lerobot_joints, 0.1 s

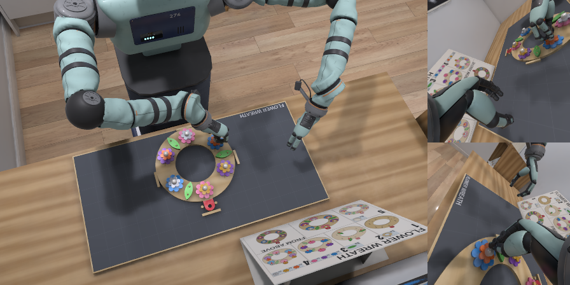R joints 104 29 -104 112 56 -48 89, 398 88 65, 0 0 -100, 58 82 0, 0, tips 13 43 102, 21 39 105, 5 44 105. L joints 58 90 -60 109 112 -46 -4, 489 312 117, 0 0 -100, -71 71 0, 40, tips 12 -13 105, 20 -66 105, 5 -66 105. Torso joints 226. Base. Camera 848 -120 1128, -38 17 -91, 30 95 5
{"right_j1.pos": 104.0, "right_j2.pos": 28.9, "right_j3.pos": -103.9, "right_j4.pos": 111.7, "right_j5.pos": 56.5, "right_j6.pos": -48.0, "right_j7.pos": 89.4, "right_grip.pos": 0, "right_thumb_x.pos": 12.7, "right_thumb_y.pos": 43.1, "right_thumb_z.pos": 102.1, "right_index_x.pos": 20.8, "right_index_y.pos": 39.0, "right_index_z.pos": 104.5, "right_middle_x.pos": 4.8, "right_middle_y.pos": 43.6, "right_middle_z.pos": 105.0, "left_j1.pos": 57.6, "left_j2.pos": 89.6, "left_j3.pos": -59.8, "left_j4.pos": 109.2, "left_j5.pos": 112.3, "left_j6.pos": -45.9, "left_j7.pos": -4.5, "left_grip.pos": 49, "left_thumb_x.pos": 12.1, "left_thumb_y.pos": -13.3, "left_thumb_z.pos": 104.8, "left_index_x.pos": 19.7, "left_index_y.pos": -65.6, "left_index_z.pos": 105.3, "left_middle_x.pos": 4.9, "left_middle_y.pos": -65.8, "left_middle_z.pos": 104.9, "t1.pos": 226.4, "forward.pos": 0.0, "left.pos": 0.0, "turn_left.pos": 0.0}

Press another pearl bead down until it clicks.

{"right_j1.pos": 105.4, "right_j2.pos": 33.8, "right_j3.pos": -104.4, "right_j4.pos": 118.7, "right_j5.pos": 55.4, "right_j6.pos": -49.6, "right_j7.pos": 91.9, "right_grip.pos": 0, "right_thumb_x.pos": 14.2, "right_thumb_y.pos": 48.2, "right_thumb_z.pos": 99.6, "right_index_x.pos": 18.2, "right_index_y.pos": 34.9, "right_index_z.pos": 102.7, "right_middle_x.pos": 4.6, "right_middle_y.pos": 37.5, "right_middle_z.pos": 102.3, "left_j1.pos": 57.6, "left_j2.pos": 89.7, "left_j3.pos": -59.8, "left_j4.pos": 109.3, "left_j5.pos": 112.2, "left_j6.pos": -45.8, "left_j7.pos": -4.4, "left_grip.pos": 49, "left_thumb_x.pos": 12.2, "left_thumb_y.pos": -13.3, "left_thumb_z.pos": 104.8, "left_index_x.pos": 19.7, "left_index_y.pos": -65.7, "left_index_z.pos": 105.3, "left_middle_x.pos": 4.9, "left_middle_y.pos": -65.8, "left_middle_z.pos": 104.9, "t1.pos": 226.5, "forward.pos": 0.0, "left.pos": -0.1, "turn_left.pos": 0.0}
